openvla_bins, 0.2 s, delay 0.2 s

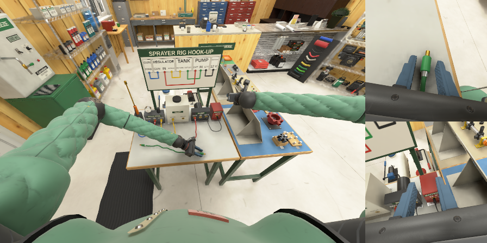R 318 -171 795, -2 -32 95, 100 -2 2, 34. L 132 231 889, 82 47 34, -15 74 -66, 33. Base. Head -1 48. Camera 834, 0 -66 -75

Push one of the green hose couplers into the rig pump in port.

128 128 128 128 128 128 78 128 128 128 128 128 128 1 128 128 128 128 128
